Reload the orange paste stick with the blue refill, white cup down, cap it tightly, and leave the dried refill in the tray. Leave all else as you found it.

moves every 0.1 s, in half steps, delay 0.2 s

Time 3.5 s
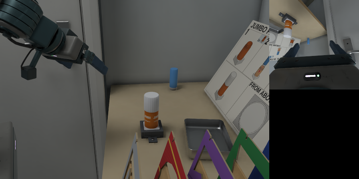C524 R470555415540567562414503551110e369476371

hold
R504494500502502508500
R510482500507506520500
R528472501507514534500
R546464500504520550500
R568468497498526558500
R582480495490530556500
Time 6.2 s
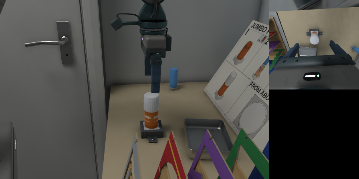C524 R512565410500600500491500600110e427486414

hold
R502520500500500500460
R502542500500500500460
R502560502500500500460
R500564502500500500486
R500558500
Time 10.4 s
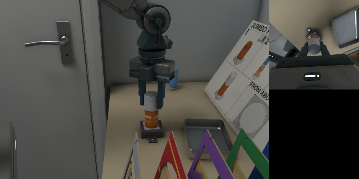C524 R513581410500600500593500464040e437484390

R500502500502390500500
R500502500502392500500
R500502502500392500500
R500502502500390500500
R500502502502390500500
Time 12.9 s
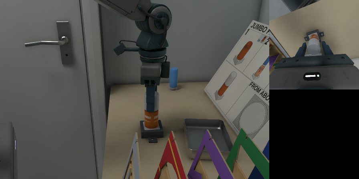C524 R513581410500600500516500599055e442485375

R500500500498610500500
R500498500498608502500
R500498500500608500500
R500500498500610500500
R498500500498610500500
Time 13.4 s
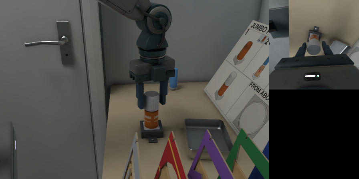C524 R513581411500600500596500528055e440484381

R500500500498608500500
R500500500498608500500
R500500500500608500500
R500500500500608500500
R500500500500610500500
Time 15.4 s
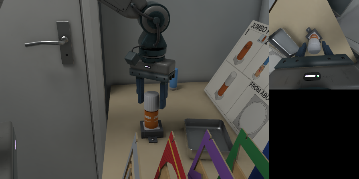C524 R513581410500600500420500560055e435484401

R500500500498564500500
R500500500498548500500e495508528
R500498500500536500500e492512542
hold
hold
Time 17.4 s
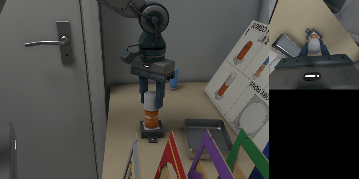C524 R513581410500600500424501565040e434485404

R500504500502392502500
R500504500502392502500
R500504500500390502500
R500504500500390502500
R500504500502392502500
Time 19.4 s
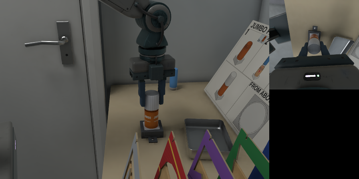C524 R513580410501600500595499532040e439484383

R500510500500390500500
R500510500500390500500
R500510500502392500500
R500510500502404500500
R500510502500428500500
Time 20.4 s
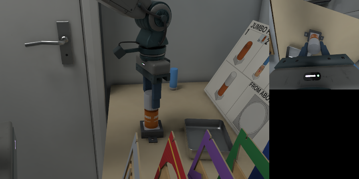C524 R513580410501600499460501592040e443486372

R500510502500500500500
hold
R500510500502500500515
hold
hold
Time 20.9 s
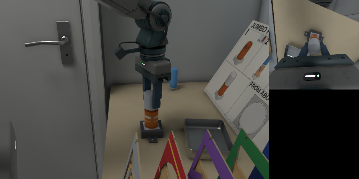C524 R513580410500600499457501590040e444487370

hold
R500500500500510500500
R500500500500536500500
R500500502498564500500
R498500500498588500500
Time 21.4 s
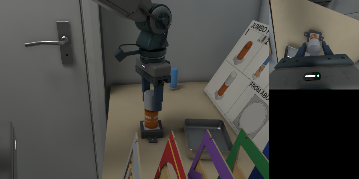C524 R513582410500600500462500593055e444487369

R500500500500602500500
R500500500500608500500
R500498500500608500500
R500498500500608500500
R500500500498608500500
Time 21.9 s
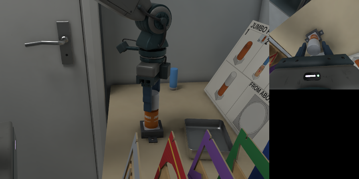C524 R513581410500600500538500593055e442485375

R500500500498610502500
R500500500500610500500
R500498500500608500500
R500498500498608500500
R500500500498610500500
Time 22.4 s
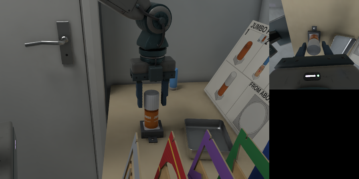C524 R513581410500600500599500516055e440484381

R500500500498610500500
R500500500500608500500
R500500500500608500500
R498498500500608500500
R500498500498610500500
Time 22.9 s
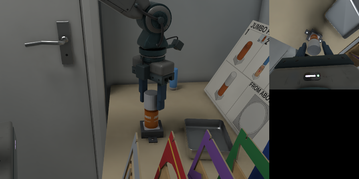C524 R513581410500600500566500425055e438483386

R500500500498610500500
R500500500500608500500
R500500500500608500500
R500498500498610500500
R500500500498610500500
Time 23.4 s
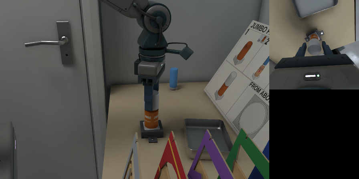C524 R513581410500600500461500408055e437483391

R500500500500608498500
R500500498500608498500
R500498500498610500500
R500498500498610500500
R500498500500608500500e496502512
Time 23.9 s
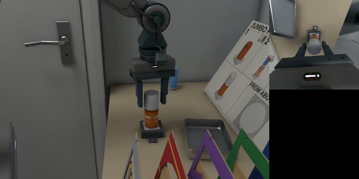C524 R513580410500600500401500485055e435484396

R500498500500608498500
R500500498498608498500
R500500502498608500500
R500498500500602500500
R500500500500578500500
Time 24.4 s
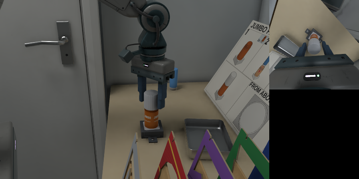C524 R513580410500600500435500576055e434484401

R498500500500554500500
R500500500498540500500e494512540
R500498498498524500500e492512544
hold
R502500498
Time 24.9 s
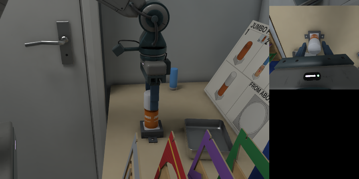C524 R513580410500600500489500599055e433486408

hold
R500500502500500500460
R498500500500500500460
R500500498500500500460
R500500500500500500490
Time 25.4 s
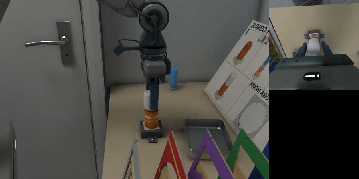C524 R513580411500600500491500600054e433487411

R500500500500494500490
R500500500500470500490
R500500500500442500500
R500500500502418500500
R500502500502400500500
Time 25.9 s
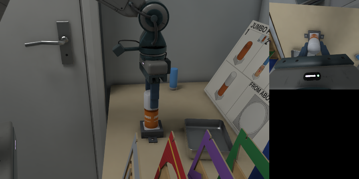C524 R513580411500600500476500597040e433487410

R500502500502392500500
R500502500500392500500
R500502500500392500500
R500502500502390502500
R502502500502390502500
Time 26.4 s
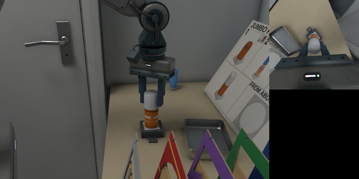C524 R513580411501600499407501538040e433485404

R500502500502390502500
R500502500502392500500
R500502500502392500500
R500504500500390502500
R502504500500390502500
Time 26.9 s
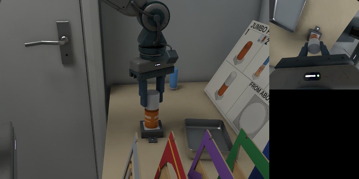C524 R513580410501600500419501441040e435484398

R502504500502390502500
R500504500502392502500
R500504500500392500500
R500504500500390500500
R500504500500390502500
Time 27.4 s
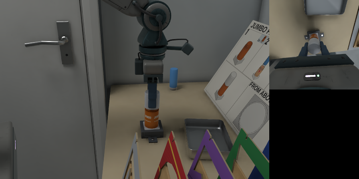C524 R513579410500600500508500400040e436483392

R502504500500390502500
R500504500500390500500
R500504500500392500500
R500504500500392500500
R502504502500390502500
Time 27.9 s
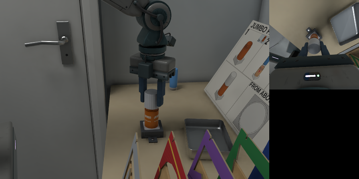C524 R513579410500600500584500446040e437483388

R502506500500390500500
R500506500502390500500
R500504500502392500500
R500502502500392500500
R500500502500390500500
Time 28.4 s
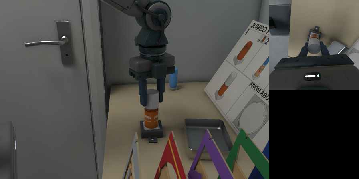C524 R513579410500600500590500544040e439483383

R500500502502390500500
R500498500502390500500
R500496500502396500500
R500496500500420500500
R502498500500444500500
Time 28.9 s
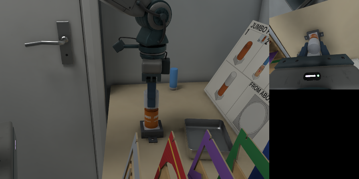C524 R513579411500600500510500600040e440484377

R500500500500456500500e516512461
R500494500500470500500e516514451
R502484496
R500484502
R498490502
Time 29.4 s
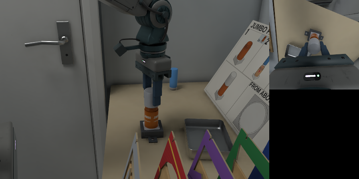C524 R513578410500600500457500590040e443486370

hold
hold
R500482500500514500500
R500464500500530500500
R498454510500550500500
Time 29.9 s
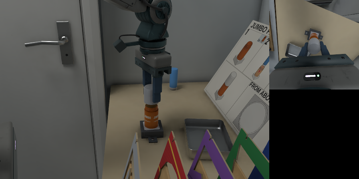C524 R513576411500600500458500591040e442486369

R497456522500566500500
R495470536500576500500
R494486546500578500500
R492500552500578500500
R492506554500580500500
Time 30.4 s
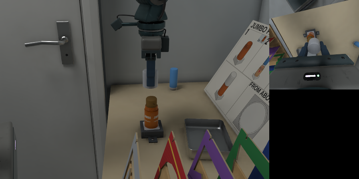C524 R512566415500600500505500600040e438483374

R492508554500580500500
R492512552500580500500
R492520550500580500500
R492532548500580500500
R494552540500580500500
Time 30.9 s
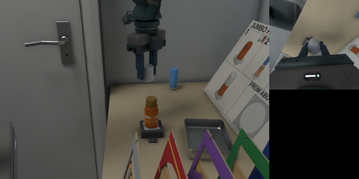C524 R510568431501600500576499564040e440484383

R495570532500576500500
R497586518500568500500
R498596506500558500500
R500590500500546500500
R500576500500534500500
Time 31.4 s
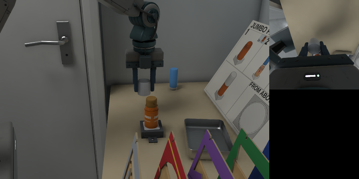C524 R509586439500600500600500501040e444488392

R498554500500520500500
R498534500
R500516498
hold
hold
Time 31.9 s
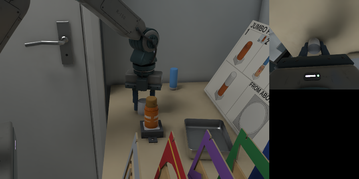C524 R508601439501600501598500480040e450493396

R500506500498500502520
hold
hold
hold
R500488500502504498500
R502472500504512494500
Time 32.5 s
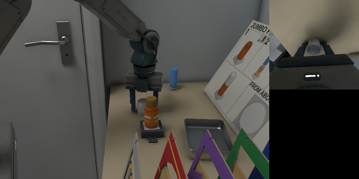C524 R509602439500600500598500480060e451493396

R502444500506522490500
R504418502508532488500
R504400500509542486500
R504394496511546484500
R503404482515550481500
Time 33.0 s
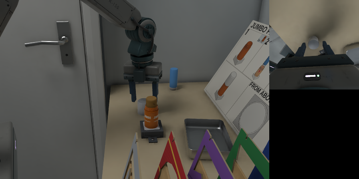C524 R509590439507600504593495464060e443488394

R502426458517554481500
R499452434521558481500
R497478412521558479500
R496496402523556481500
R498506402523554481500
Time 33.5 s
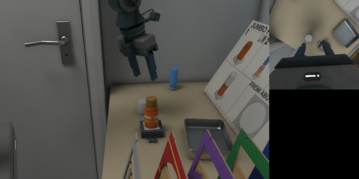C524 R510568431527596511564490424060e423477388

R505516424519542485500
R510526462510522492500
R514526489504508498500
R508514500
hold
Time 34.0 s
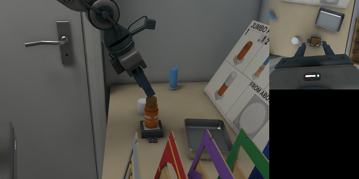C524 R510571410545588513527500404060e411474382

hold
hold
hold
R506514502
R512528504
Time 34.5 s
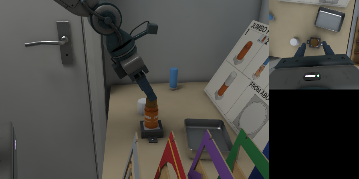C524 R511572410545588513527500404060e413475382

R514534503
R512528504
R508516502
hold
hold
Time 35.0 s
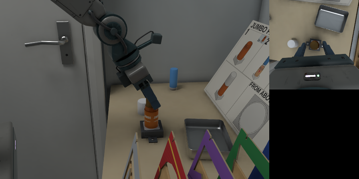C524 R514579411545588513527500404060e419476384

hold
hold
R500500500500500500460
R500500500500500500460
R500500500500500500460
R500500500500500500490
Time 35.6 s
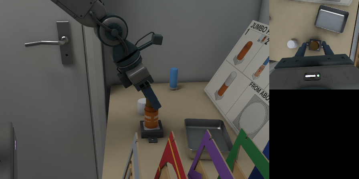C524 R514579411545588513527500404043e420476384

R500490500500500500490
R500474500500500500490
R500450500
R500430500
R500420500
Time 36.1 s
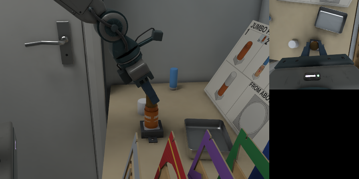C524 R514577411545588513527500404029e418476383

R500416500
R518426493
R545444482
R573472473500502500500
R589496466500504500500
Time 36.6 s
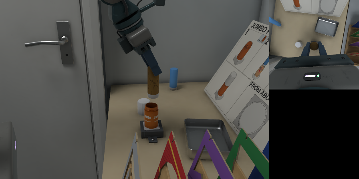C524 R517555410545588513527500404029e410474381

R595510464
R595518464500502500500
R587528467500502498500e580530491
R573546473500504498500
R551562480
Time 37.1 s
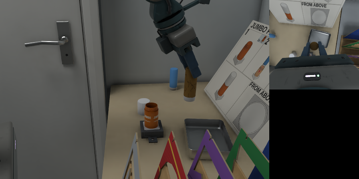C524 R540555401545589511525500403029e429479382

R528574491
R510568496
R502550500
R500528500
R498510500
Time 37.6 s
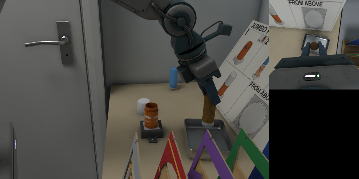C524 R550571397546588511523500403029e443486381

R498502500
hold
hold
hold
R500512500
R500526500
